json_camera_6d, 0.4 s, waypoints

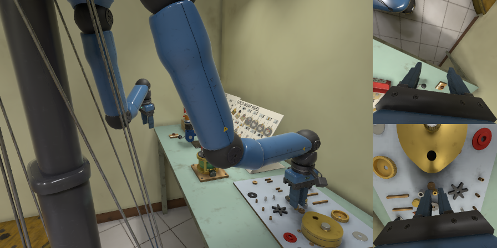R 378 267 754, 3 95 30, -95 12 -28, 20. L -217 0 1254, 5 90 43, -60 -32 74, 64. Base. Camera 527, -3 -96 -30
{"right": {"position": [0.378, 0.267, 0.754], "rotation": [0.306, 0.274, -0.912, -0.952, 0.117, -0.284], "gripper": 0.020}, "left": {"position": [-0.217, 0.000, 1.254], "rotation": [-0.802, 0.292, -0.521, -0.595, -0.318, 0.738], "gripper": 0.064}, "base": [0.000, 0.000, 0.000]}

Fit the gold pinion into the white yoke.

{"right": {"position": [0.378, 0.275, 0.756], "rotation": [0.306, 0.274, -0.912, -0.951, 0.120, -0.283], "gripper": 0.008}, "left": {"position": [-0.217, 0.000, 1.254], "rotation": [-0.802, 0.290, -0.522, -0.595, -0.318, 0.738], "gripper": 0.064}, "base": [0.000, 0.000, 0.000]}
